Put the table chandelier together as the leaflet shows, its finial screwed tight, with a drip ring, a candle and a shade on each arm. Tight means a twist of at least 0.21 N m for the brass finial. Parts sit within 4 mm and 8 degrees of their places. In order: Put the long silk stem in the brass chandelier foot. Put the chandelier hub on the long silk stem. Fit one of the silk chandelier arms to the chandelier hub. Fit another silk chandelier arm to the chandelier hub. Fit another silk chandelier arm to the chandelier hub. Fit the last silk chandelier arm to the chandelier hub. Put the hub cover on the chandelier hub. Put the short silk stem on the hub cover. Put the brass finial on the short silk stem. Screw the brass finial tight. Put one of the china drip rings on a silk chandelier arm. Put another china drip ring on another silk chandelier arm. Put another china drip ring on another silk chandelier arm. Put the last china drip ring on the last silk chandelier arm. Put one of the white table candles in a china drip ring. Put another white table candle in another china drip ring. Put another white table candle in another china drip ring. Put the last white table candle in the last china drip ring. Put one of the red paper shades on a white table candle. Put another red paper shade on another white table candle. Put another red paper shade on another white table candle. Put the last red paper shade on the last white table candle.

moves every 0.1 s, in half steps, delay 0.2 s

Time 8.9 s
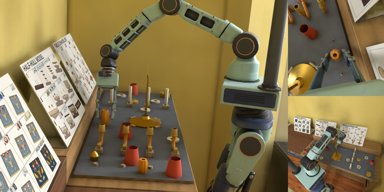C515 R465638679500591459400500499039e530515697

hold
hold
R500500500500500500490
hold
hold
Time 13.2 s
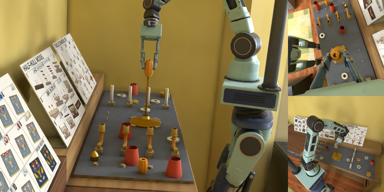C515 R510583699500592460400500499039e574470694

R500514500
R500508500
hold
hold
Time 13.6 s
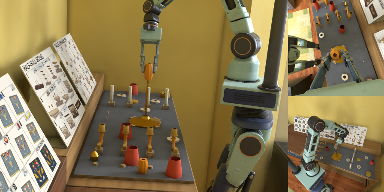C515 R510587698500592460400500500039e573471694

R500510500
R500524500
R500546500
R500564500
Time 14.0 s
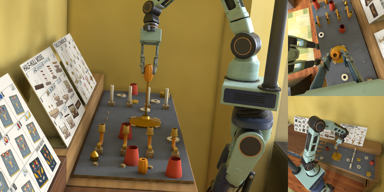C515 R510589699500592460400500499039e572471695

R500574500e470526531
R501578502e467530533
R501578502
R500580500
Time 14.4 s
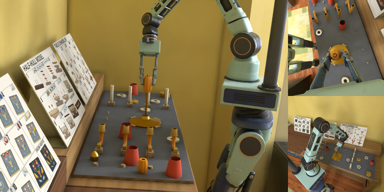C515 R510605699500591459400500499039e564477701

R500578500
R500572500
R500556500
R500540500
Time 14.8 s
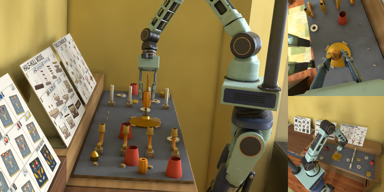C515 R510622699500591460400500499039e556486707

R501526502
R501518502
hold
hold
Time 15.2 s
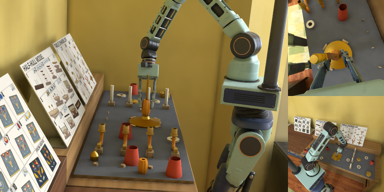C515 R510629699500592460400500499039e553490709

R502506499500500500518
hold
hold
R500498500
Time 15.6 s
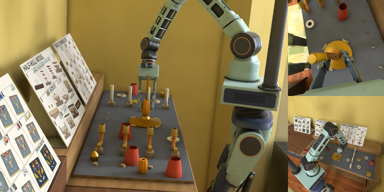C515 R510630699500591460400500499050e552490710

hold
hold
hold
R500488500
R500472500
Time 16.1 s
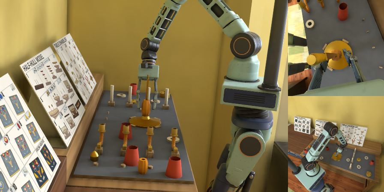C515 R510629699500592460400500499057e552490710

R500452500
R499440503
R502448511
R507464522500500500526
